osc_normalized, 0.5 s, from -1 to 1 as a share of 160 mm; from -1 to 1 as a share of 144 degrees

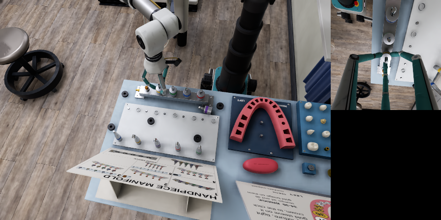R 421 -344 57, 0 0 -100, 93 -37 0, 25, tips 0 -18 199, 17 11 199, -18 8 199. Base. Camera 905 -146 868, -42 -17 -89, -22 97 -8

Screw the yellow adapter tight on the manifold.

[0.008, 0.005, -0.002, 0.002, 0.000, -0.436, 0.88, 0.000, 0.000, 0.000, -0.002, -0.007, -0.004, 0.000, 0.000, 0.000, 0.000, 0.000, 0.000]
